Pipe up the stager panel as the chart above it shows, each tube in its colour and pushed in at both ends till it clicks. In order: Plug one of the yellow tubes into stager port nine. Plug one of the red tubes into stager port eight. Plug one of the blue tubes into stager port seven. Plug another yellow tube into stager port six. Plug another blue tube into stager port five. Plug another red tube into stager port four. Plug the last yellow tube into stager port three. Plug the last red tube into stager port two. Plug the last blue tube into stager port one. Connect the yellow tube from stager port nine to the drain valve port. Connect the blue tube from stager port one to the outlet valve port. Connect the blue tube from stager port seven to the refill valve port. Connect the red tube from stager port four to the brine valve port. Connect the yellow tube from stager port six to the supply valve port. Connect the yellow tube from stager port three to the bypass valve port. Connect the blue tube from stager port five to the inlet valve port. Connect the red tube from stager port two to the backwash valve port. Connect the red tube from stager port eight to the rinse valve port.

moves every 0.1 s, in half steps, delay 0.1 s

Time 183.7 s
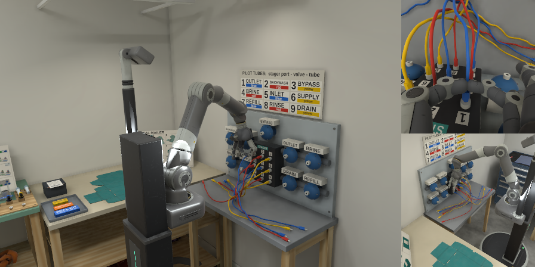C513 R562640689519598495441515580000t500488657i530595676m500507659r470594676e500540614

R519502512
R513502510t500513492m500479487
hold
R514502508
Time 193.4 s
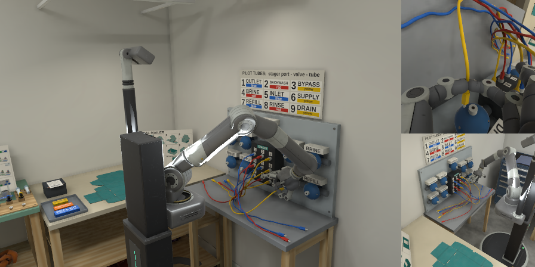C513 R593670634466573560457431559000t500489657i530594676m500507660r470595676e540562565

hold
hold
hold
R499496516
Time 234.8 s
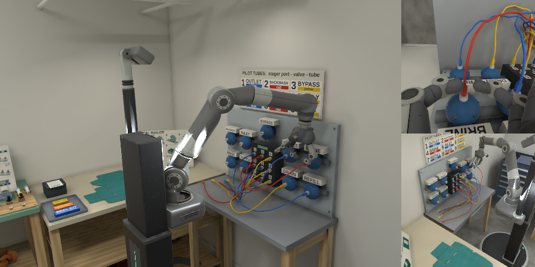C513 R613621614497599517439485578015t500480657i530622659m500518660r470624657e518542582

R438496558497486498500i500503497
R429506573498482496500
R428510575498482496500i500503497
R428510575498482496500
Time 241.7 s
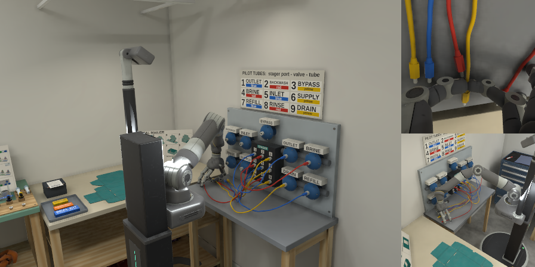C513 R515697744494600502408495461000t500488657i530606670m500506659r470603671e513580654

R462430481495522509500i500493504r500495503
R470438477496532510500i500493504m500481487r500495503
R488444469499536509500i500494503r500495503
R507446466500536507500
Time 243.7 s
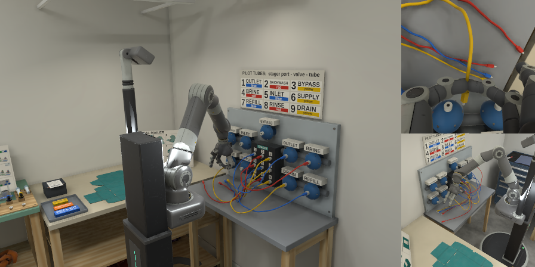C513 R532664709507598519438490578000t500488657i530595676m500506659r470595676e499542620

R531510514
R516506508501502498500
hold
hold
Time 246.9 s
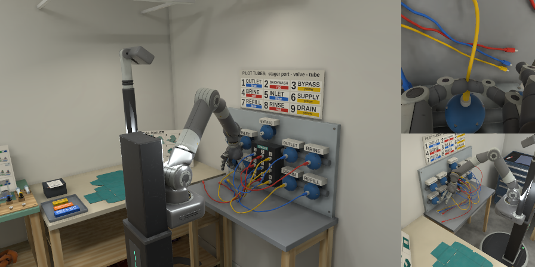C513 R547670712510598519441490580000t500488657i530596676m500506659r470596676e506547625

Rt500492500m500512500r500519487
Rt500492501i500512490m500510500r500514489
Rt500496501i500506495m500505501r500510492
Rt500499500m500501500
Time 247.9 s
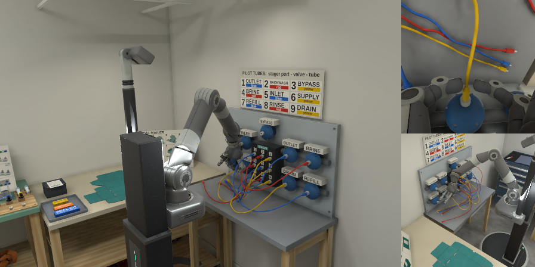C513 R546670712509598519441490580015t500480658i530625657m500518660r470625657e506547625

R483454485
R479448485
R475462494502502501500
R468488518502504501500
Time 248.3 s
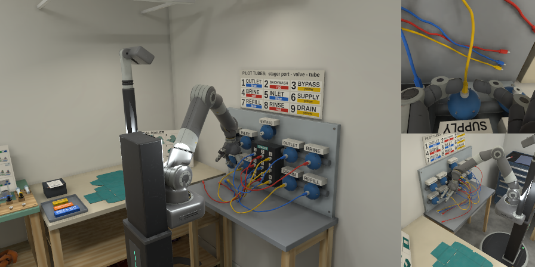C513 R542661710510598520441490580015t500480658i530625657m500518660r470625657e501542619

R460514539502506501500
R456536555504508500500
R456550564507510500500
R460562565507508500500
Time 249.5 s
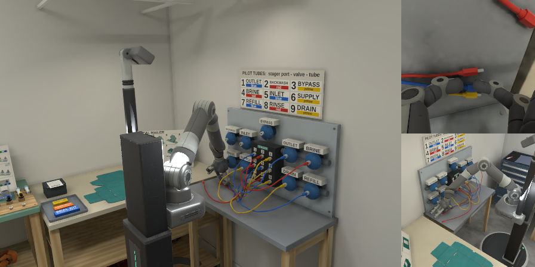C513 R528699739511595528453480586015t500480658i530625657m500518660r470625657e502566650

R493506493
R484502488
R482504484t500500501
R475504480
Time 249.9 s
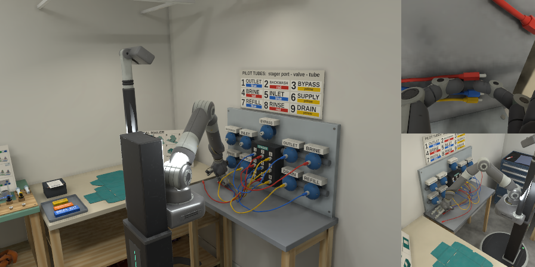C513 R525700737511595529452480586015t500480657i530625657m500518660r470625657e500564649

R470504477
R468502476t500499501
R470500477
R483482485t500498501
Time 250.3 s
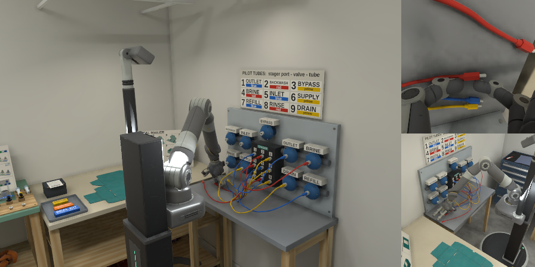C513 R519699732511595529452480586014t500481657i530625657m500518660r470625657e496560648

R499464497
R512460500503504495500
R518468497506508490500t500499500
R523474493508510484500t500501500
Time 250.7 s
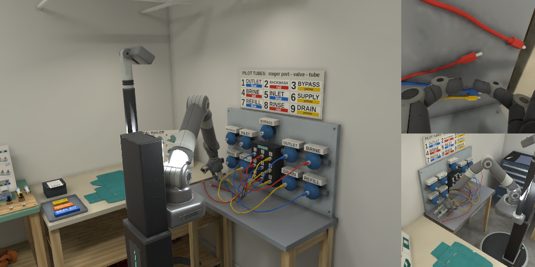C513 R520692732516594531454479587016t500479658i530625657m500518660r470625657e492556644

R531476491511512479500t500501500
R526478492512510481500
R518482494507508485500
R511490497
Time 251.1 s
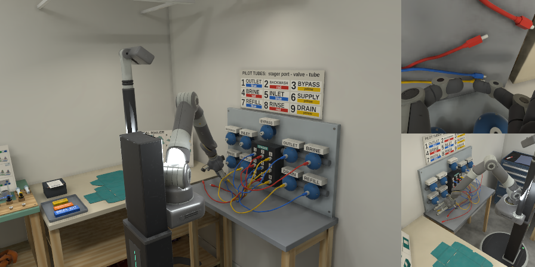C513 R526687730530589535458479588015t500480658i530625657m500518660r470625657e479553645

hold
R503500499
hold
hold
hold
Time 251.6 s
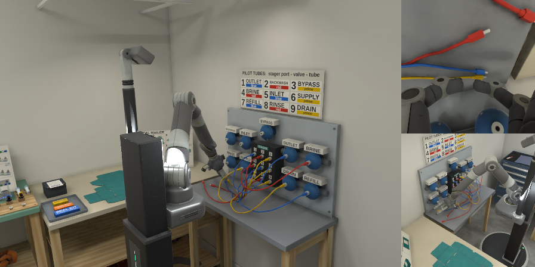C513 R527687730531588535458479589015t500480658i530625657m500518660r470625657e477553645

R510508511502506497500
R519518523503514492500
R523526535505518489500
R528528538507520485500
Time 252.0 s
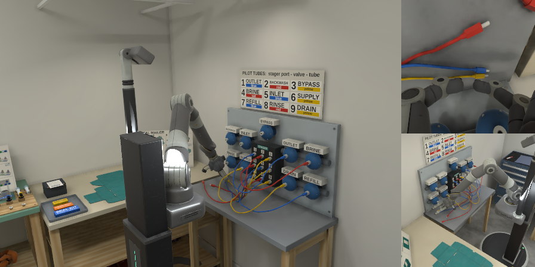C513 R530690735538586534465479592015t500480658i530625657m500518660r470625657e471559652

R529530532506516487500
R525532525505512489500
R519534512
R507530507
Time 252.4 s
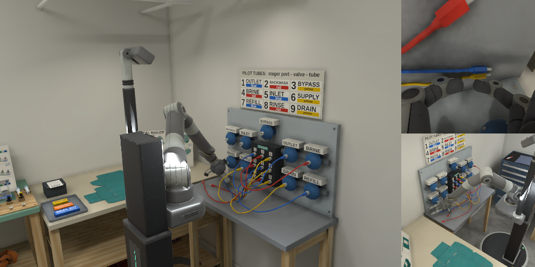C513 R536697740548582532473479594015t500480658i530625657m500518660r470625657e463571661

R500518500
R494506494
R486504489t500499500
R482504487
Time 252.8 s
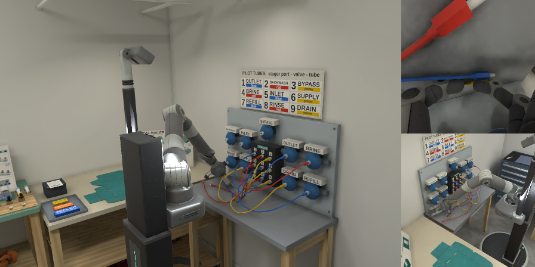C513 R535699739548582532472479594014t500481657i530625657m500518660r470625657e461572662

R477504484
R472502480t500498501
R471502478
R475498480t500498501
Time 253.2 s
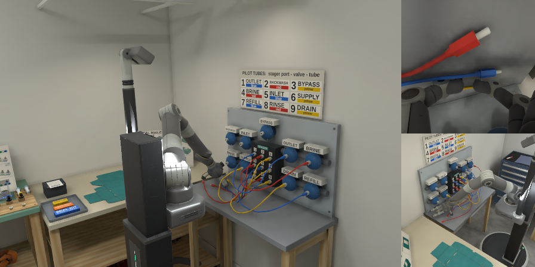C513 R530699736548582532472479594014t500481657i530625657m500518660r470625657e457571661

R487480490t500498501
R500460500500500500500
R504456505497492501500t500500501
R505464508493484503500t500501500
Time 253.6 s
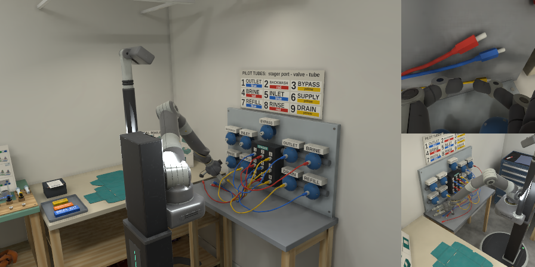C513 R528694735548582533471479593016t500479658i530625657m500518660r470625657e454567657

R505472508492476505500t500501500
R504478509491470504500
R502482508492468502500
R499484509493466503500
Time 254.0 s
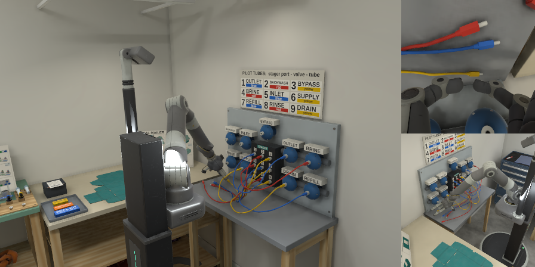C513 R529688737538585537451485586015t500480658i530625657m500518660r470625657e471558651

R500484507493466503500
R503484507492466502500
R501484506493466500500
R501484506494466501500
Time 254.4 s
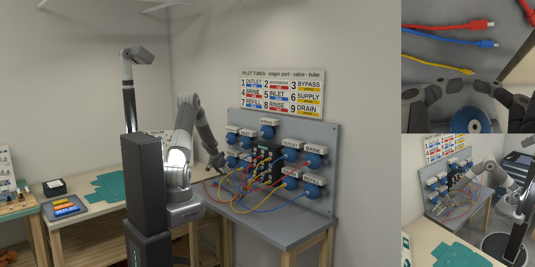C513 R529685738529587540432489573015t500480658i530625657m500518660r470625657e483555646

R501484506494466501500
R503484507494466501500
R500486504496466500500
R501488503496470500500
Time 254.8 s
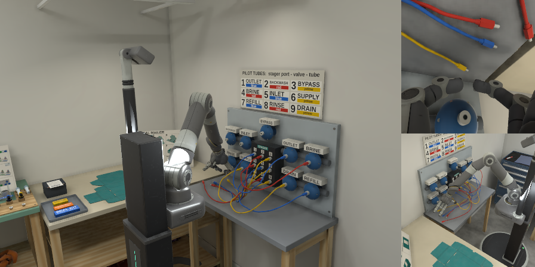C513 R529681740518589542415493552015t500480658i530625657m500518660r470625657e498554639

R501492503496476500500
R502494504497484501500
R501496503500492500500
R500498500500498500500
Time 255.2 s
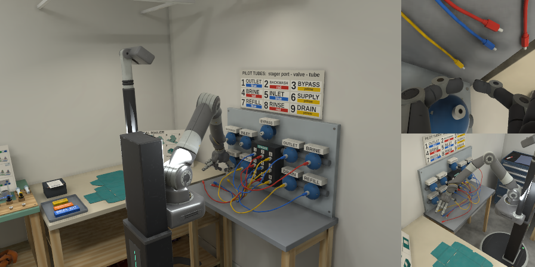C513 R529679740512590542408495538015t500480658i530625657m500518660r470625657e507555635

hold
hold
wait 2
R511522502500494504500t500498500m500502501
R524546503500490507500
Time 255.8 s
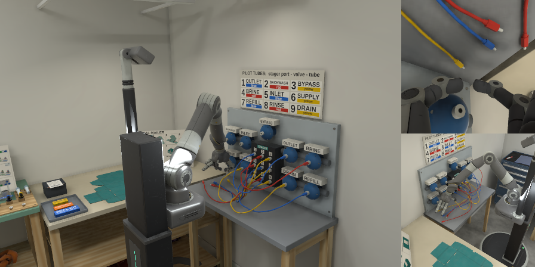C513 R529679740512590542408495538015t500480658i530625657m500518660r470625657e508555635

R539562501501486510500m500502500
R545560500500484512500
R537548497501488510500
R521536497501492506500
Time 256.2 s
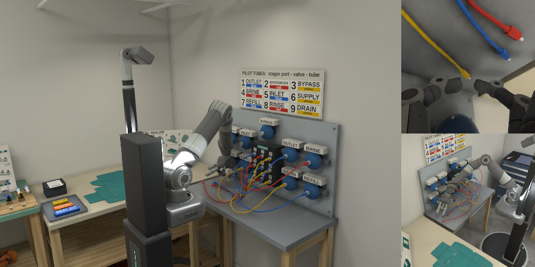C513 R537692741500591542405488527019t500478658i530625657m500520660r470625657e527570634

R507530497
R503528499
R499524497
R494520494500500500500
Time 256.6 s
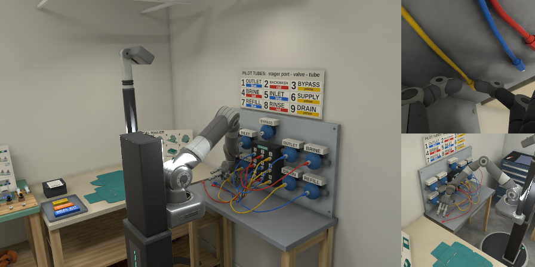C513 R539699740498591542404486525019t500478658i530625657m500520660r470625657e530574635

R491512495496500500500
R488510493492498502500
R490510494490498501500
R493510493490500501500t500499501
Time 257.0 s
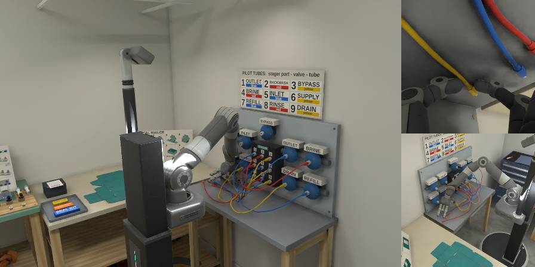C513 R537700739498592539404488525018t500479657i530625657m500520660r470625657e528574637

R491510495489500503500
R491508495489500503500t500498502
R493508493489498503500
R493508493490498501500
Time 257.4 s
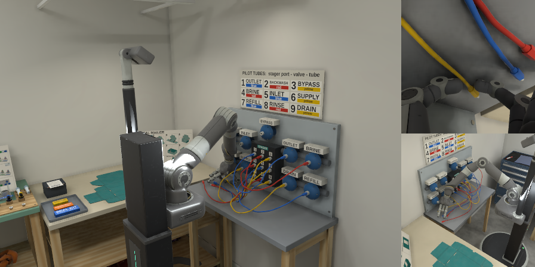C513 R536700739498595532404490525018t500479657i530625657m500520660r470625657e527575639

R493508496492500502500t500498503
R493508496492500502500
Rt500498503
Rt500498503
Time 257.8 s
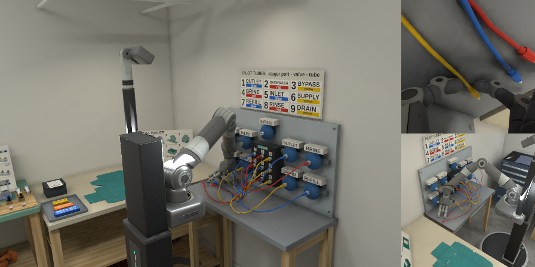C513 R536700738498596526403491524019t500478657i530625657m500520660r470625657e526575641

hold
hold
R497508498t500504501m500495500
R497506498t500504500
Rt500504500m500495500
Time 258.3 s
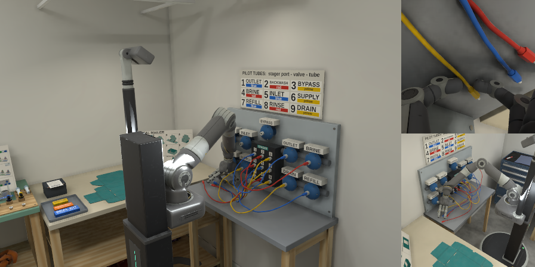C513 R536700738498597526403491525016t500479658i530625657m500519660r470625657e526575641

R496506500t500503500m500495500
Rt500503500m500495500
R496506500499500502500m500495500
Rt500503501m500495500
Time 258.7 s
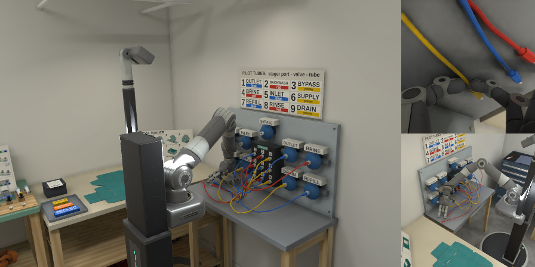C513 R536701738498597526404491525006t500483657i530625657m500513660r470625657e526575641

Rt500503501m500495500
Rt500503501m500495500
Rt500504501m500494500
R497506501m500494499
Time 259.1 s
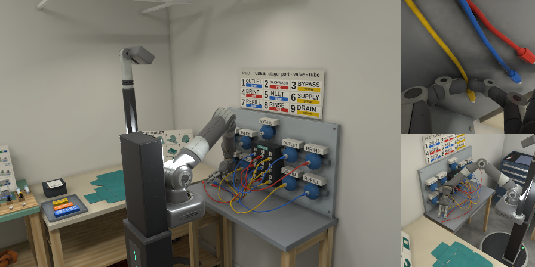C513 R535701738497597525403491525001t500485657i530625657m500509661r470625657e526576641

Rt500499500m500498498
Rt500505497i500498502m500490494r500498502
Rt500510494i500494505m500482488r500494505
Rt500513493i500492507m500478485r500491508
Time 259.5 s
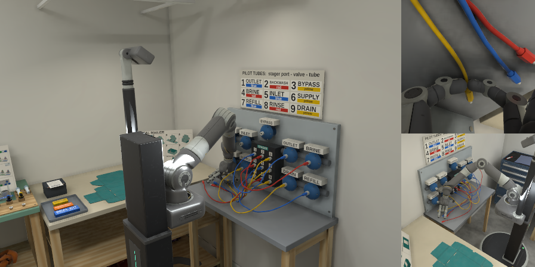C513 R535701738497597525404491525000t500486657i530623658m500508660r470623658e526576641

Ri500492506r500491507
Ri500492506r500492506
R497502501i500492506m500479486r500492506
R497482501i500492505r500492505
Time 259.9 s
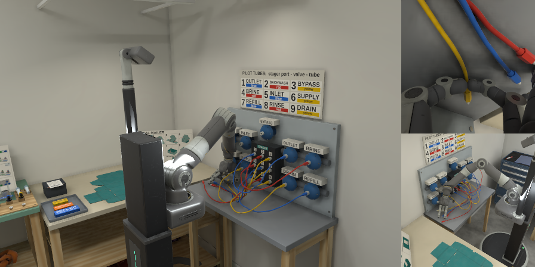C513 R535701738497597525404491525000t500486657i530615665m500508660r470614666e526576641

R495458497i500492505r500492505
R479444485496502502500t500511493i500492505m500481487r500494504
R459444472492504505500t500508496i500492505m500486491r500492504
R443450460492504505500t500507497i500492505m500488493
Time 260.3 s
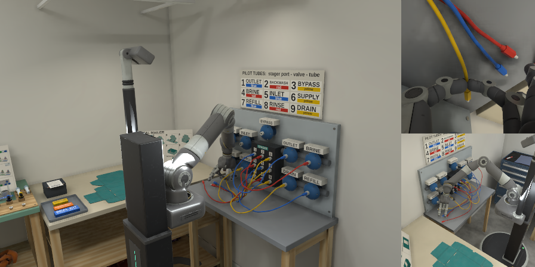C513 R532692736496597524404490526000t500486657i530606671m500508661r470606671e524571639

R430454445491502504500t500508496i500494503m500486492r500496502
R429460432489496503500t500507496m500488492r500495502
R433466426489492503500t500508495m500485491
R443468420492494502500t500510494i500498501m500483489
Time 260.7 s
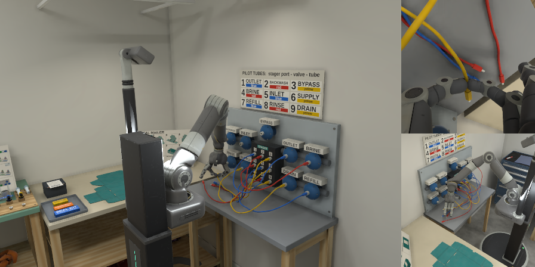C513 R515681720494598517404490525000t500486658i530598675m500508661r470597675e515555629

R450466413492496502500t500511494i500497501m500481488r500497501
R462466406492500502500t500512493m500480486
R476468403493506500500t500513492m500478485
R488468401493510500500i500499500
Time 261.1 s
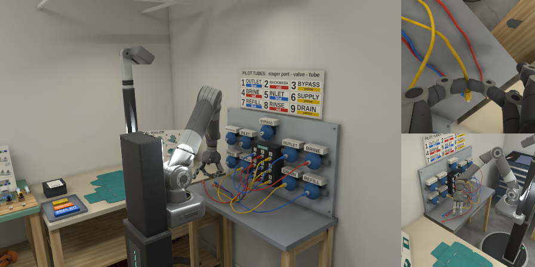C513 R507675703494599513404491525000t500486658i530595676m500508661r470594676e509545619

R500464401494512501500t500513492
R519458408496516500500
R534450415497520498500
R541444419497526498500
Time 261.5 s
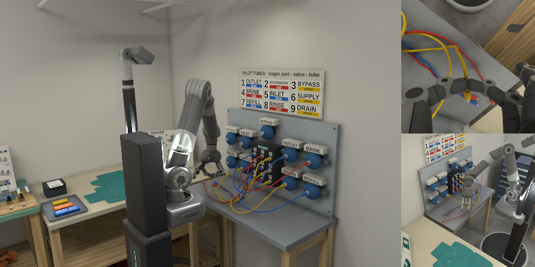C513 R510664679497599511408493538000t500486658i530595676m500508661r470594676e492532598

R545440424497528498500
R546434430498528496500
R545428439498530496500
R545420450498528496500
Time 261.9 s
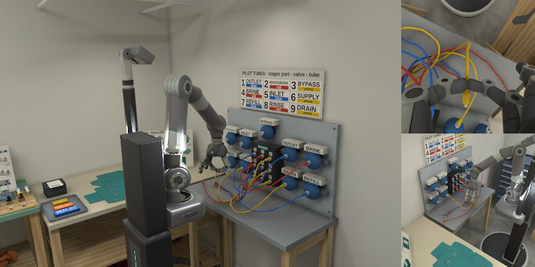C513 R520650664502599511418495557000t500486658i530595676m500508661r470594676e470528588

R552416466500524496500
R559414485500522496500
R563414497500520496500
R565416509499518494500
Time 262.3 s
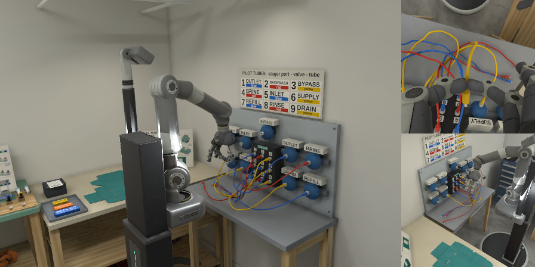C513 R530633659507599512428497569000t500486658i530595676m500508661r470594676e461528586

R566418519500518493500
R567424532500516496500
R569430540500514496500
R572444547500512496500
